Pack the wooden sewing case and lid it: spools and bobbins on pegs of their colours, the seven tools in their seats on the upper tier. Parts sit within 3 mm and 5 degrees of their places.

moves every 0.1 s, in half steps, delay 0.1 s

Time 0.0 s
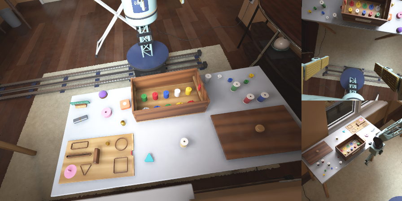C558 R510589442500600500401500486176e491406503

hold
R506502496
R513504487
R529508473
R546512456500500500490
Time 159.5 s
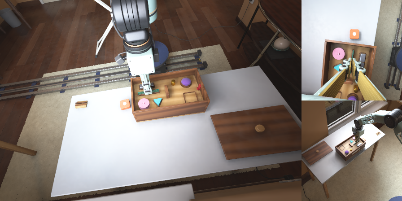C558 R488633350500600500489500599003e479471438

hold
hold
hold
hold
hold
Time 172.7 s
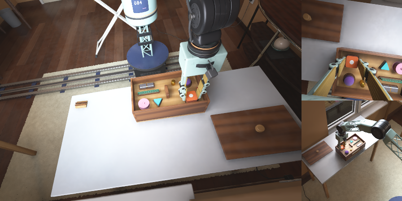C558 R536632341500600500401500488054e508484437

R504438498
R521442489498498500500
R543458478494494498500
R572478462488486499500
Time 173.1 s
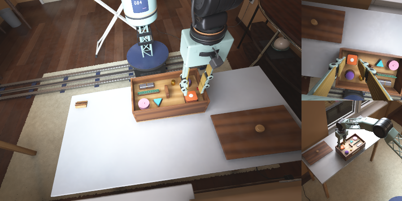C558 R538621340500600498401500487054e509479440

R592486451484480497495
R603498445482476497500
R603508443482474495491
R605512441480472493500
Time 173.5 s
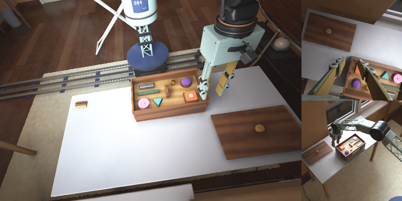C558 R556619330503599489404500473046e519486439

R605516441480470491500
R605520441480470491500
R603524443479472489500
R603530445479474487500
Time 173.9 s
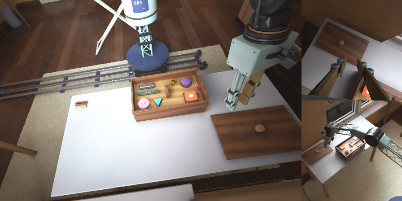C558 R578622318510597480411499454045e527501437

R597536445481478487500
R584544452483484489500
R568550463485488489500
R541544476
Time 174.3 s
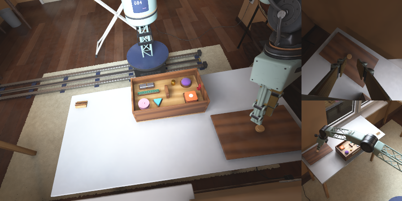C558 R596629309519594473418500442045e533520435

R515540487
R504528494
R500516498
hold
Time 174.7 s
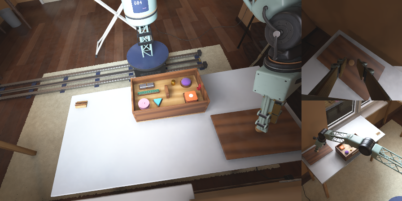C558 R600636306522593470419500441045e534525435

hold
hold
R500502500
R500502500
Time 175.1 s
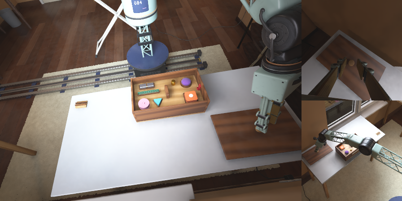C558 R599636306522593470419500441045e534524435

hold
R500506500
R500512500
R500526500
R500536500
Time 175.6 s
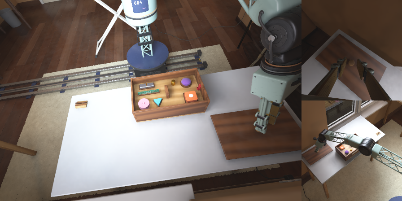C558 R599640306522593470419500441045e534526434

R500540500
R500534500
R500524500
R500516500
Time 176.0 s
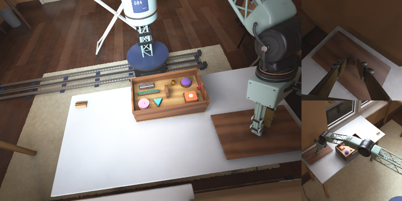C558 R599646306522593470419500441045e534531434

R500508500500500500476
hold
R500502500
hold
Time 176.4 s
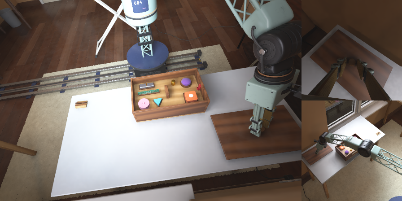C558 R599647306522593470419500441034e534532434

hold
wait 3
R500490498500500500490
R500474498
R500446500
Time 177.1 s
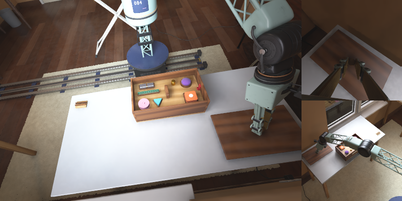C558 R599644306522593470419500441029e534531434

R500422500
R500404502
R496400502
R482408509
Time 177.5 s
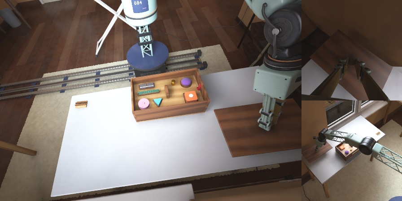C558 R599628306522593470419500441029e533518435

R465422516
R441438529
R422446538
R410456546
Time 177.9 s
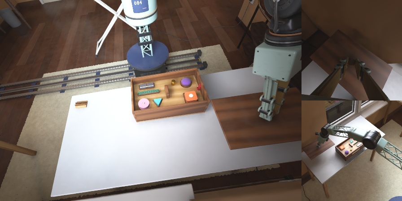C558 R586614312523592468419500441029e526494439

R402464549
R400474549
R400478547
R400482547
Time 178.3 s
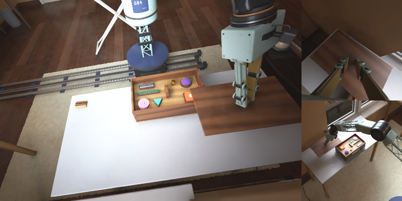C558 R568609321523592468419500441029e515472445

R400486549
R400488549
R400492549
R398496549
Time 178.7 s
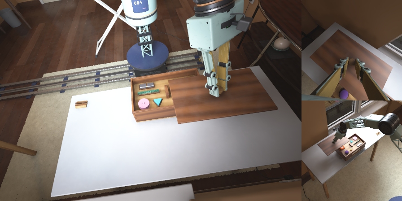C558 R548607331523592468419500441029e503458449

R398500547
R398504549
R400508549
R400512547
